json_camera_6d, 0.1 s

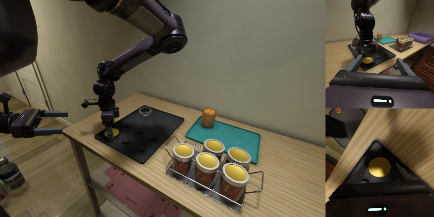R -241 104 728, -3 88 48, -23 -47 85, 88. L -365 49 559, 92 2 38, 34 46 -82, 100. Base. Camera 476, 3 -88 -48
{"right": {"position": [-0.241, 0.104, 0.728], "rotation": [-0.973, 0.089, -0.214, -0.230, -0.473, 0.850], "gripper": 0.088}, "left": {"position": [-0.365, 0.049, 0.559], "rotation": [0.189, -0.888, -0.419, 0.335, 0.459, -0.823], "gripper": 0.100}, "base": [0.000, 0.000, 0.000]}

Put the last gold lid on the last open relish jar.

{"right": {"position": [-0.241, 0.104, 0.728], "rotation": [-0.973, 0.089, -0.214, -0.230, -0.474, 0.850], "gripper": 0.064}, "left": {"position": [-0.365, 0.049, 0.559], "rotation": [0.190, -0.888, -0.418, 0.335, 0.459, -0.823], "gripper": 0.100}, "base": [0.000, 0.000, 0.000]}
